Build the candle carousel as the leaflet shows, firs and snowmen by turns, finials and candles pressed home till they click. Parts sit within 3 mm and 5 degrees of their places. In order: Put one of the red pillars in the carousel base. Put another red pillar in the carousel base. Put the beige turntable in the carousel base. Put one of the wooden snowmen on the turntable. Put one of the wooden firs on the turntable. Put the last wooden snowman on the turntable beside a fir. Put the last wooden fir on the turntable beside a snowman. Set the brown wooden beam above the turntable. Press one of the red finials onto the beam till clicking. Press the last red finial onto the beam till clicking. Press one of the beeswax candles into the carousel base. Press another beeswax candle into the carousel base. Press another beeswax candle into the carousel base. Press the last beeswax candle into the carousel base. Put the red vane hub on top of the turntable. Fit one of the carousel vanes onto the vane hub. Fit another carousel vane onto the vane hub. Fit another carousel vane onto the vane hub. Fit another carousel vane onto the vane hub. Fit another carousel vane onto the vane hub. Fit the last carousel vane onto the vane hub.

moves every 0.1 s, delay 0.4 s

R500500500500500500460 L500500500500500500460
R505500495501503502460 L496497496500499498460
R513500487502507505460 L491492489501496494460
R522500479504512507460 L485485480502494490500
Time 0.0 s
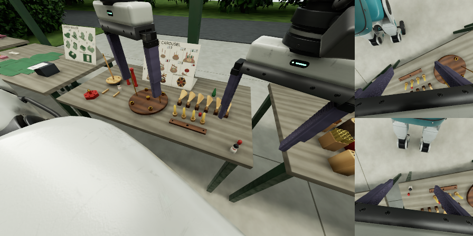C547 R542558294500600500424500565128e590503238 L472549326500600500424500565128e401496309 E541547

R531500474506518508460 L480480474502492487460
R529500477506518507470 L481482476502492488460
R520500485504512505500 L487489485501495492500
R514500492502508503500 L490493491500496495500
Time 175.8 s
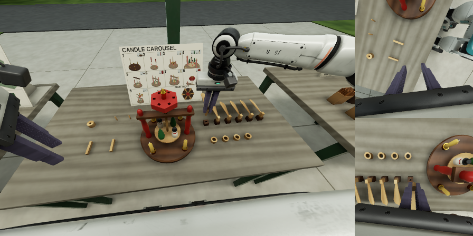C552 R531598338500600498400500506011e595527301 L419578281500600500559500419045e364525233 E494552

R472457487500533500500
R472460487501533500500
R471463487501533500500
R472468488500533500500
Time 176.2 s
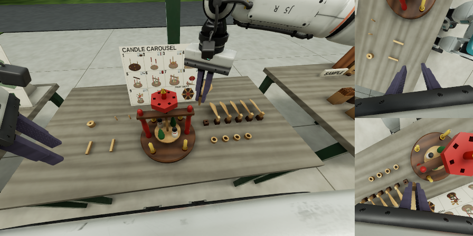C552 R519576333500600499414500550011e587514302 L419578281500600500558500419045e364525233 E494552

R474475488500531500500e475478493
R479488490500525500500e481484494
R484501493500519500500
R491512497500511500500
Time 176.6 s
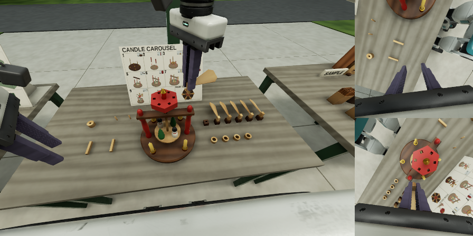C552 R506557327500600500449500586011e576503301 L419578282500600500558500419045e364525233 E494552

R497517499500504501500
R500512500500501501500
R500504500
hold
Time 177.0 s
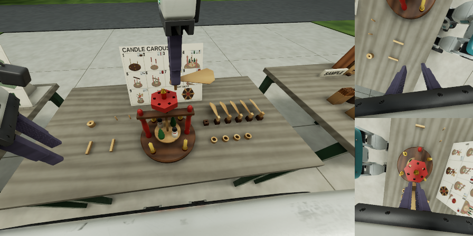C552 R497551322501600500486500599011e567496299 L419578282500600500558500419045e364525233 E494552

hold
hold
R500501501
R500503501
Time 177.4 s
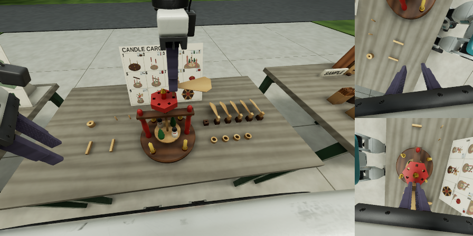C552 R496556322500600500490500600011e567498300 L419578281500600500558500419045e364525233 E494552

R500504501
R500504501
R500504500
R500505500
R500506500
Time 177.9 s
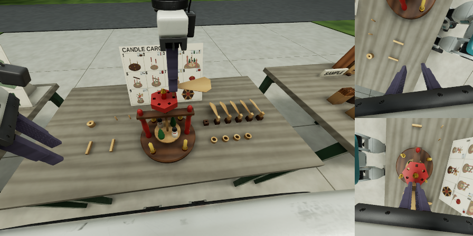C552 R496557322500600500490500600011e567498300 L419578281500600500558500419045e364525233 E494552

R500506500
R500505500
R500505500
R500506500
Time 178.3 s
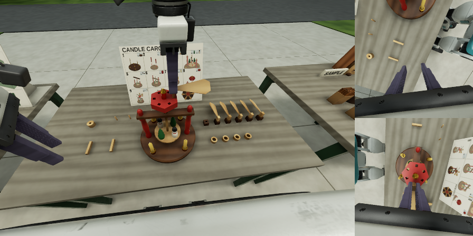C552 R496559322500600500490500600011e567499300 L419578281500600500558500419045e364525233 E494552

R500506499
R500504499
hold
R500500500
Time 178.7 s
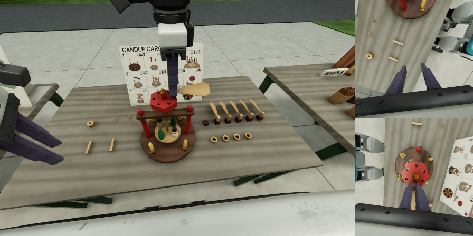C552 R496561322500600500490500600011e568500301 L419578281500600500558500419045e364525233 E494552

hold
hold
R500500500501500500510
R500500500501500500506
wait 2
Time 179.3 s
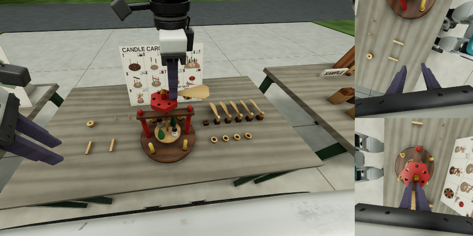C552 R496563322500600500490500600011e568501301 L419578281500600500558500419045e364525233 E494552

hold
hold
R500494500
R500482500
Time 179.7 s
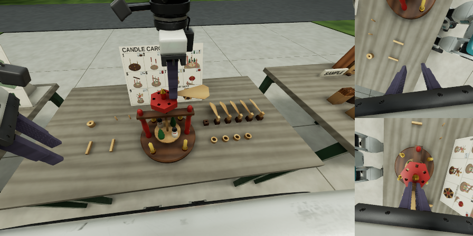C552 R496563322500600501490499600020e568500301 L419578282500600500558500419045e364525233 E494552

R501476504500501500500
R503481512499505500500
R506491523499511500517
R510502535500517500500
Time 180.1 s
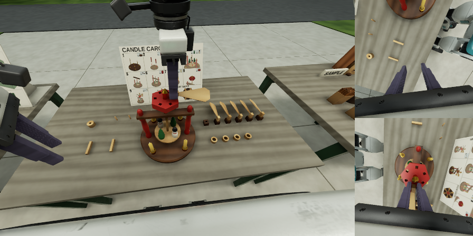C552 R496562322500600501490499600017e568500301 L419578281500600500558500419045e364525233 E494552

R516512542500523500500
R522521545500528500500
R528528542500530499500e505512506
R532533535500532499500e510512505
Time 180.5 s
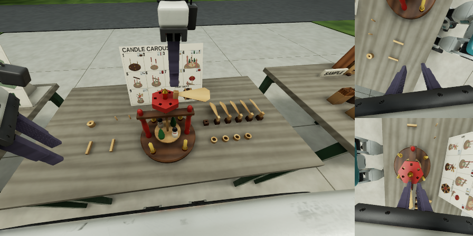C552 R497554327500600500499500600017e566498300 L419578282500600500558500419045e364525233 E494552

R536536526500533500500
R539538516500532500500
R541539506501531499500 L500499500
R542539498501529499500
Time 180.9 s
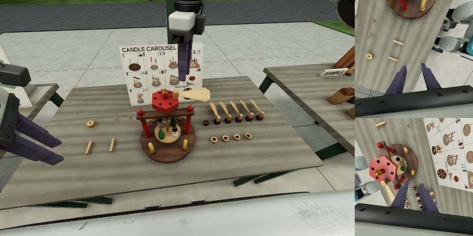C552 R507563346500600499539501592034e567503303 L419578281500600500558500419045e364525233 E494552

R541539490500527500500
R541539485499525499500
R538538482499522499500
R533537481500519500500
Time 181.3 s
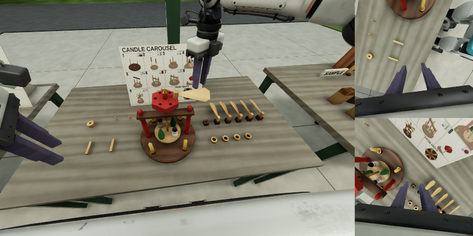C552 R524580354500600498578501562034e578510303 L419578281500600500558500419045e364525233 E494552

R527534483500515500500e523508489
R517528489500509499500
R508518494500504499500
R503508497
